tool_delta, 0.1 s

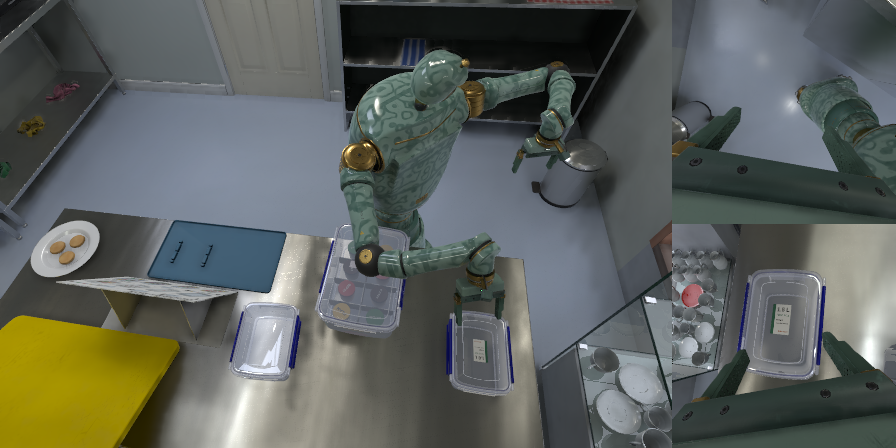R 319 1034 397, 7 87 -49, -99 0 -14, 98. L 608 1027 925, -1 100 0, -99 -1 -10, 110. Base. Camera 1204, -5 82 57, 100 7 0

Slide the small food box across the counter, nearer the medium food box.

R500501500500500500500 L500501500500500500500 B500500520
